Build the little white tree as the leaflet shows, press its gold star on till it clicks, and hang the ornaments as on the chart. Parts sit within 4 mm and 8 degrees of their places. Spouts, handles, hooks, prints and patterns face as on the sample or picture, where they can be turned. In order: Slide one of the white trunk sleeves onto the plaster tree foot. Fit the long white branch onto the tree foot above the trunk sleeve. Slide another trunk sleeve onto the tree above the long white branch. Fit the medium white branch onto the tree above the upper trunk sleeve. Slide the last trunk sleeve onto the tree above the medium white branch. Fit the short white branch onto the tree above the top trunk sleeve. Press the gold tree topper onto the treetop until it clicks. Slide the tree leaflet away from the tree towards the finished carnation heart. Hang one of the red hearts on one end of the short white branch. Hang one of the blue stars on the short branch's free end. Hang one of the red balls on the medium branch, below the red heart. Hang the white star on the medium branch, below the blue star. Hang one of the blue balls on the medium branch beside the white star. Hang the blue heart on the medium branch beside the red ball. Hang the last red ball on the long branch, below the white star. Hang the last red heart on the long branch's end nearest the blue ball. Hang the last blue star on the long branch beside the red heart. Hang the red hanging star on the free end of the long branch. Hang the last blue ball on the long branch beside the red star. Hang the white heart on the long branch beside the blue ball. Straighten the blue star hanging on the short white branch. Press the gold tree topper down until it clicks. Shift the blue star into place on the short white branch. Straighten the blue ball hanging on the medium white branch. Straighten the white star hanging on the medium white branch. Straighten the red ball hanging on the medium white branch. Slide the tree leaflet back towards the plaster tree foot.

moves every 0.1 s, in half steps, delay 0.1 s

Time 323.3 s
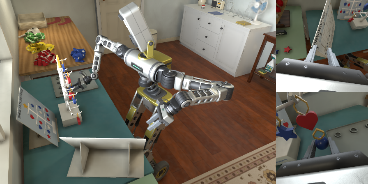C536 R370740586414538467464501593039e430659644 L514682429431572492494505600036e615655468

R579478404
R574480400500496500500
R569480397
R563478393e458566434
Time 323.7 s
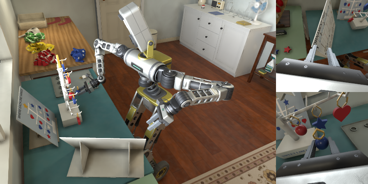C536 R387735566414538465462501593039e426666639 L514682429431572492494505600036e615654468

R560478390500498500500e456570419
R556478389500496500500e462572408
R552478388e469572398
R545476386501496498500e476562385
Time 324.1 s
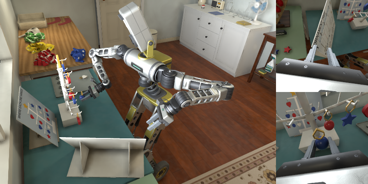C536 R400730543415538463461501592039e417681623 L514682429431572492494505600036e615654468

R539476384503496497500
R533478385503496497500
R525478391501496496500
R515482419
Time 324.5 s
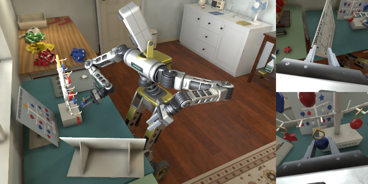C536 R409725518417540462458500591039e413693597 L514682429431572492494505600036e615654468

R506490448501498498500
R501496475
R500498492
hold
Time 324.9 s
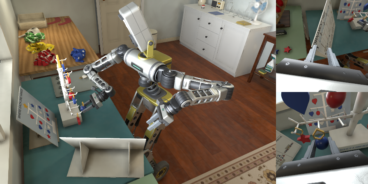C536 R411723506418541461457500590039e414695585 L514682429431572492494505600036e615654468

hold
R498500501500502500500
R496502501500506500500
R490502497500512500500
R485502494500514500500
